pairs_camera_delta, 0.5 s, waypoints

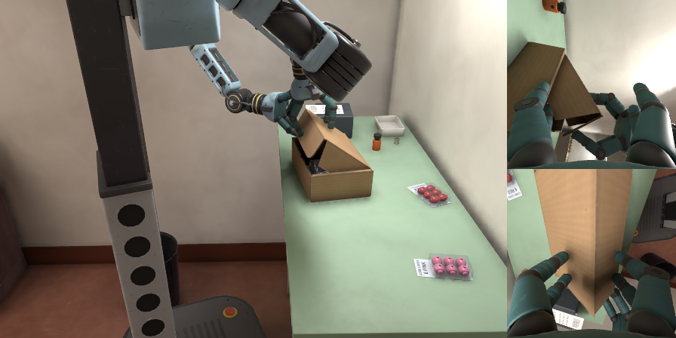R 154 -113 1169, 21 85 49, -97 24 -2, 62, tips 19 -39 131, 19 39 131, -19 39 131, -19 -39 131. L 150 -153 1243, 86 22 -46, 6 -94 -34, 112, tips 18 66 131, 19 -66 131, -19 -65 131, -19 66 131. Base. Camera 600, -4 -88 -48

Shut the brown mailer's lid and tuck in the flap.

R: position x=+3 y=-23 z=-12 rotation rx=-1.2 ry=-4.2 rz=+7.9 grip=-1 index index_x=+0 index_y=+0 index_z=+0 middle middle_x=+0 middle_y=+2 middle_z=+0 ring ring_x=+0 ring_y=-1 ring_z=+0 | L: position x=+0 y=+1 z=+1 rotation rx=-0.2 ry=-0.4 rz=-0.2 index index_x=+0 index_y=+0 index_z=+0 middle middle_x=+0 middle_y=-6 middle_z=-3 ring ring_x=+0 ring_y=-1 ring_z=-1 | base forward=+0 left=+0 turn_left=+0.0
